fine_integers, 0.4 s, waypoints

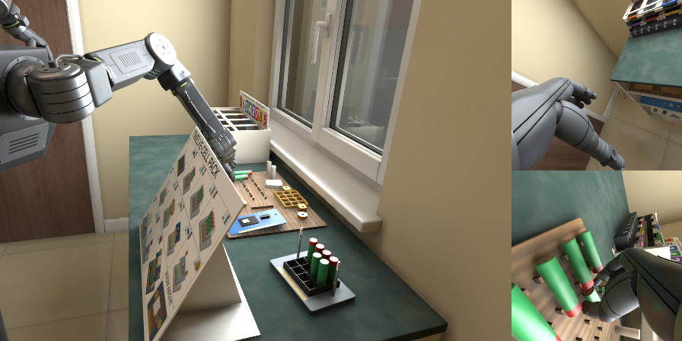R 566 -383 23, 30 -36 -88, 76 65 0, 15, tips 13 20 104, 13 59 105, 6 37 62, -8 34 56, -18 33 50. L 447 229 348, 0 0 -100, -100 0 0, 81, tips 13 10 103, 18 -89 104, 3 -90 105, -11 -90 102, -24 -88 86. Base. Camera -478 -746 500, 90 24 -38, 28 -96 6
56625,-38309,2335,11273,24356,-2862,1491,1276,2041,10400,1260,5883,10547,551,3702,6223,-841,3388,5567,-1760,3299,4997,44669,22874,34761,22213,-22193,-22,8060,1260,1035,10330,1775,-8905,10425,338,-8955,10524,-1056,-9011,10210,-2368,-8788,8574,0,0,0

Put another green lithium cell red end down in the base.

56519,-38314,2198,11176,24383,-2836,1561,1195,1976,10393,1233,5940,10524,548,3700,6229,-844,3387,5564,-1821,3302,4947,44665,22966,34748,22219,-22200,-13,8060,1260,1035,10330,1775,-8906,10425,338,-8955,10524,-1056,-9011,10210,-2368,-8788,8574,11,-15,10
